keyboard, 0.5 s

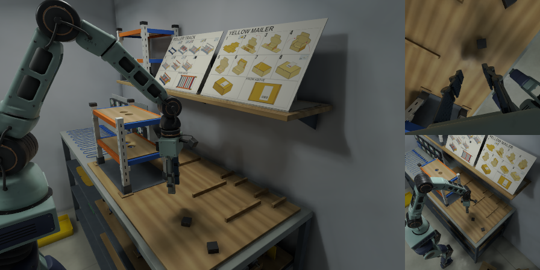R -100 424 757, 2 100 2, -13 2 -99, 52. Base. Camera 568, 0 30 95, 100 -1 0

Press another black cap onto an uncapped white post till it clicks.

> d43 f64 s46 k1 e5 j2
